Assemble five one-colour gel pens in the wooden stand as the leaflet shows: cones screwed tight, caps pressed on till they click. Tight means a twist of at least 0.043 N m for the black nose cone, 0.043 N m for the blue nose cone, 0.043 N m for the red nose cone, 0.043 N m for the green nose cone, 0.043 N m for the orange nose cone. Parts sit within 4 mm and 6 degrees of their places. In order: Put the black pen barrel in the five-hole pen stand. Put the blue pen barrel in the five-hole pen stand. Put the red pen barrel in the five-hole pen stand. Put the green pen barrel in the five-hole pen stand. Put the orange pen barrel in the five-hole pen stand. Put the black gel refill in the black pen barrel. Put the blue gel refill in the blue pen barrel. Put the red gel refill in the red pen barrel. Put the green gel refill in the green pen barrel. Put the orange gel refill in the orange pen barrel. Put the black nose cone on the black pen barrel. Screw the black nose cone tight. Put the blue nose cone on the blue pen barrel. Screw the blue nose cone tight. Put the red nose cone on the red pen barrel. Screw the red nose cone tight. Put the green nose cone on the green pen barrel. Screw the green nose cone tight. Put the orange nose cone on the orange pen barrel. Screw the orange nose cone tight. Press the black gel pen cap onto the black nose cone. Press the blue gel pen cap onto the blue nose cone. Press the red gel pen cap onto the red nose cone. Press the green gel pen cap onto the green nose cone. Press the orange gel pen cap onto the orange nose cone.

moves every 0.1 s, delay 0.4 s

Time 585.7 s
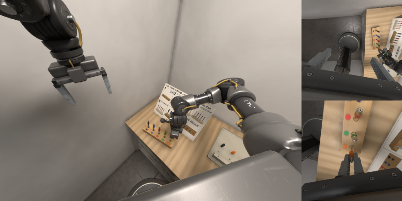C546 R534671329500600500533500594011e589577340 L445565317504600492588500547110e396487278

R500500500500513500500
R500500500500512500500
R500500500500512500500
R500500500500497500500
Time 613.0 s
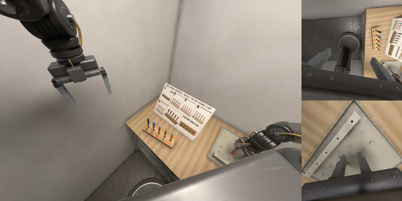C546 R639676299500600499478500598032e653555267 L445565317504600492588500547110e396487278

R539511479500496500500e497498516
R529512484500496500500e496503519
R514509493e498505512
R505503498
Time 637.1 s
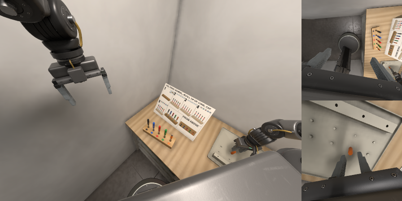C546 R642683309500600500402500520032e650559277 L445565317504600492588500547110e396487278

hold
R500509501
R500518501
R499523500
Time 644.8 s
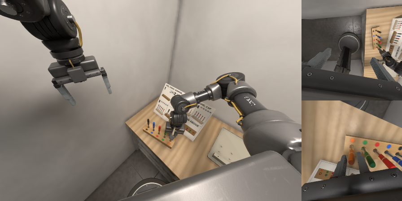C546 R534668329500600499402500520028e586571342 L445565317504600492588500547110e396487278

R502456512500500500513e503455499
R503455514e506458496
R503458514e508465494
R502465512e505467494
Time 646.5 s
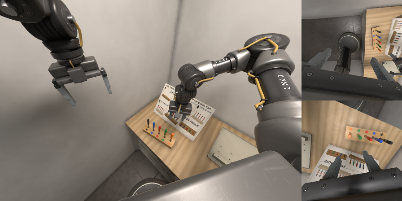C546 R536630338500600500402500520060e591536341 L445565317504600492588500547110e396487278

hold
hold
hold
hold
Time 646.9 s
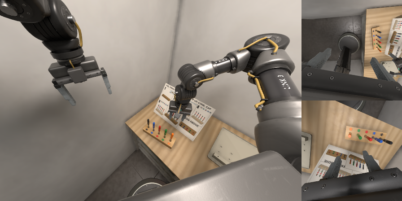C546 R536630338500600500402500520060e590536341 L445565317504600492588500547110e396487278

hold
hold
hold
hold
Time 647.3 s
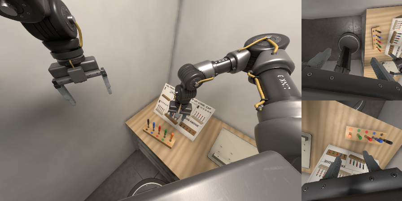C546 R536630338500600500402500520060e590536341 L445565317504600492588500547110e396487278

done
